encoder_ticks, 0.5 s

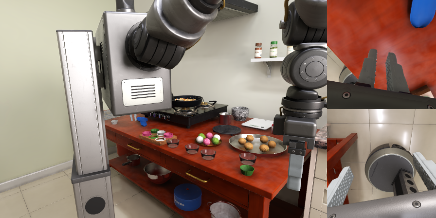R joints -17 117 -8 141 -53 -3 18, 280 -461 224, 1 1 -100, -82 -57 -1, 92. L joints 66 105 -109 100 -43 0 -27, 192 675 75, 8 -2 -100, 93 -36 8, 16. Torso joints 793. Base. Camera -104 -727 451, 34 91 -21, 93 -36 -4
1850,3379,1959,3655,1447,2014,2253,92,2795,3240,811,3190,1558,2054,1741,16,793,0,0,2048

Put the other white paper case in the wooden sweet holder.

1848,3379,1960,3654,1447,2014,2253,92,2701,3144,855,2876,1469,2140,1521,16,793,0,0,2048
